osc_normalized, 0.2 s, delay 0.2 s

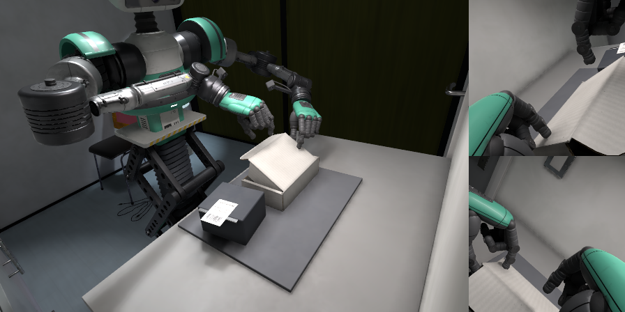R 403 21 1026, 23 17 -96, 93 26 27, 23, tips 15 21 124, 15 73 125, 7 43 74, -10 40 66, -21 39 60. L 455 124 958, 3 -46 -89, -73 60 -33, 20, tips 15 -23 125, 15 -72 125, 7 -44 74, -10 -40 66, -22 -39 60. Base. Camera 794 -521 1321, -60 65 -47, 77 63 -11

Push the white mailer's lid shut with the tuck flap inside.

[0.009, 0.015, -0.064, 0.019, -0.089, -0.003, 0.52, 0.000, 0.000, 0.000, 0.000, 0.000, 0.000, 0.000, 0.000, 0.000, 0.000, 0.000, 0.000, 0.000, 0.000, 0.000, 0.051, 0.002, 0.004, 0.008, 0.053, -0.006, 0.61, 0.000, 0.000, 0.000, 0.000, 0.000, 0.000, 0.000, 0.000, 0.000, 0.000, 0.000, 0.000, 0.000, 0.000, 0.000, 0.000, 0.000, 0.000]
